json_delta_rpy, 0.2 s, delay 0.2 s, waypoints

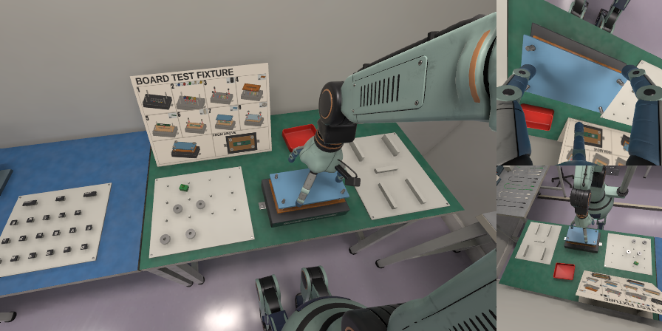R 309 -16 147, -1 2 -100, 15 99 1, 140, tips 0 -79 147, 67 39 147, -68 39 147. Base. Head -10 56. Camera 50 198 643, 55 -10 -83, -17 -98 0

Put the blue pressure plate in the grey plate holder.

{"arm": {"position": {"x": 6.6, "y": -46.6, "z": -37.2}, "rotation": {"roll": -0.6, "pitch": -0.3, "yaw": 8.4}, "thumb": {"thumb_x": 0.0, "thumb_y": 0.1, "thumb_z": 0.0}, "index": {"index_x": 0.7, "index_y": 0.4, "index_z": 0.4}, "middle": {"middle_x": 0.0, "middle_y": -0.1, "middle_z": 0.1}}, "base": {"forward": -0.7, "left": 0.2, "turn_left": 0.0}}
